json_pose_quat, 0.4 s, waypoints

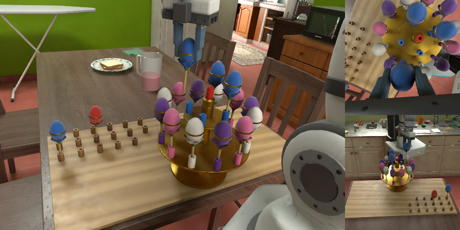R 424 -168 373, 2 -10 -99, -98 -17 0, 39. Base. Camera 77 297 535, 55 -68 -49, -75 -66 7
{"arm": {"position": [0.424, -0.168, 0.373], "rotation": [0.033, 0.765, -0.642, 0.040], "gripper": 0.039}, "base": [0.000, 0.000, 0.000]}

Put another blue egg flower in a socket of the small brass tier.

{"arm": {"position": [0.369, -0.182, 0.346], "rotation": [0.034, 0.765, -0.642, 0.039], "gripper": 0.035}}
